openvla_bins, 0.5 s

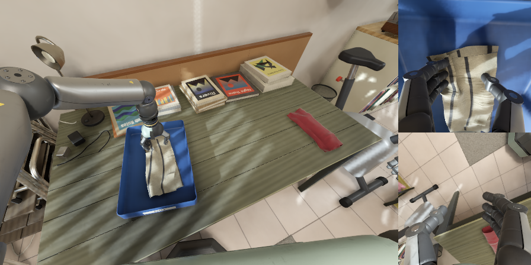R 756 141 579, 0 64 76, -100 -1 1, 69, tips 0 -44 145, 23 42 146, 0 42 147, -23 42 147. L -206 51 778, -5 63 78, 98 -10 14, 64, tips 0 42 145, 23 -40 147, 0 -40 147, -23 -40 146. Base. Camera 662, 0 -63 -78

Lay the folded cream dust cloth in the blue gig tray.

128 128 128 128 128 128 140 128 128 128 128 128 128 128 128 128 128 128 128 135 127 129 128 128 128 206 128 145 127 128 115 128 128 118 128 128 118 128 128 128 128
